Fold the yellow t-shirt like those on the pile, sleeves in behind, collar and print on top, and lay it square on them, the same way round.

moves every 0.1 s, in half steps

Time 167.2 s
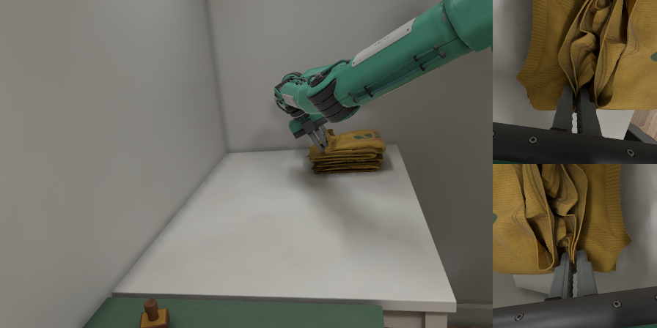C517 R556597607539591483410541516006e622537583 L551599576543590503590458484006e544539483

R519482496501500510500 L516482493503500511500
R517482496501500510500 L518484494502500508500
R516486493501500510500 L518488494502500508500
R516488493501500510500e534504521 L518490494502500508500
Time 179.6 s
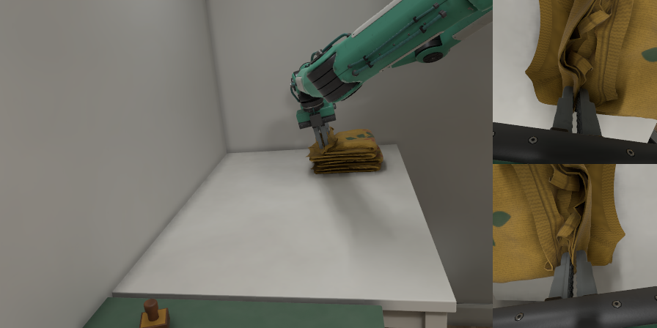C517 R556595607515598487403517518006e638528590 L550597576519598507597483482006e544527480

hold
hold
hold
hold
hold
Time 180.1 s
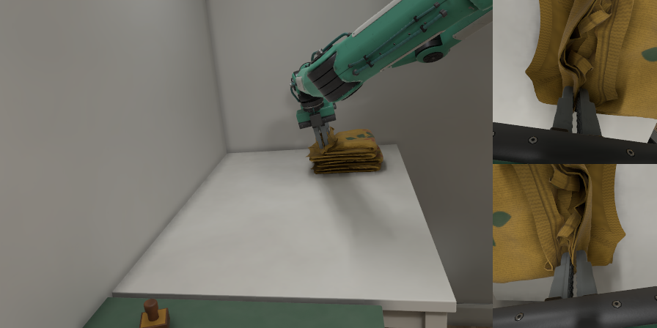C517 R556595607515598487403517518006e638528590 L550597576519598507597483482006e544527480

R497498498 L498500496499500497500
R494500499499500497500 L494500499500500496500
R489502498499500494500 L488502500500500493500
R488504500500500493500 L488502500500500493500
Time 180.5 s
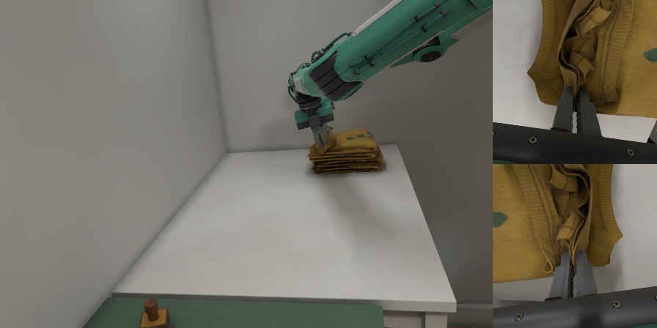C517 R555595608517598486404519518006e634527588 L549597577522597507596480482006e545527481

R486502500500500493500 L487502499499500494500
R488500500500500493500 L487502499499500494500
R489500498499500494500 L489502498499500494500
R491500499500498496500 L492502497499500494500
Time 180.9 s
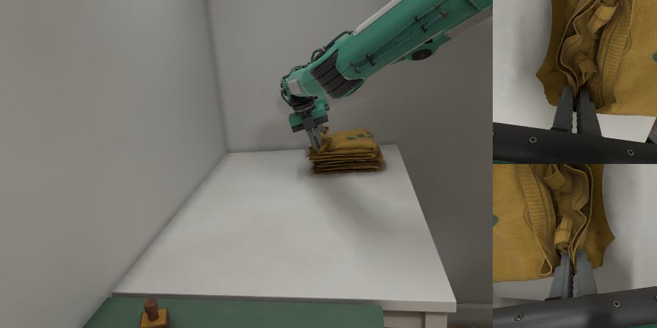C517 R552596608522596485405525518006e626524584 L546598577526596506595475483006e547526483

hold
hold
L499496497
hold
